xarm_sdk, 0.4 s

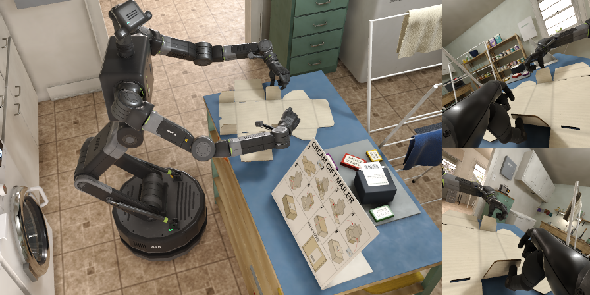R 650 -99 56, 3 57 -82, 49 71 51, 25, tips 17 19 106, 16 75 108, 6 44 75, -10 40 66, -21 39 59. L 647 117 54, 4 -57 -82, -51 70 -51, 25, tips 16 -19 106, 16 -75 108, 6 -44 74, -10 -40 66, -21 -39 60. Base. Camera 402 -1499 1412, -2 68 -73, 100 -2 -4
right.set_servo_cartesian([650.0, -98.8, 55.6, 148.3, -14.8, 154.6])
right.set_gripper_position(224)
right.move_thumb(17.3, 19.0, 106.1)
right.move_index(16.3, 74.6, 107.5)
right.move_middle(6.1, 44.0, 74.7)
right.move_ring(-10.0, 39.8, 66.1)
right.move_little(-21.1, 38.9, 59.4)
left.set_servo_cartesian([647.0, 117.0, 54.4, -148.4, -15.1, -153.1])
left.set_gripper_position(223)
left.move_thumb(16.4, -19.0, 106.4)
left.move_index(16.5, -74.8, 107.9)
left.move_middle(6.5, -43.6, 74.0)
left.move_ring(-9.6, -40.2, 66.3)
left.move_little(-21.0, -39.0, 60.0)
base.move(0.0, 0.0, 0.0)

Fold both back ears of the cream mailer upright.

right.set_servo_cartesian([648.9, -89.8, 58.7, 146.2, -17.0, 153.7])
right.set_gripper_position(216)
right.move_thumb(16.2, 20.0, 106.3)
right.move_index(16.2, 74.7, 107.6)
right.move_ring(-10.0, 39.7, 66.1)
right.move_little(-20.7, 38.9, 59.4)
left.set_servo_cartesian([648.0, 105.1, 56.3, -146.5, -17.0, -152.7])
left.set_gripper_position(225)
left.move_thumb(16.2, -18.8, 106.3)
left.move_index(16.0, -74.4, 107.3)
left.move_middle(6.5, -43.5, 74.0)
left.move_ring(-9.5, -40.1, 66.0)
left.move_little(-20.7, -39.0, 60.0)
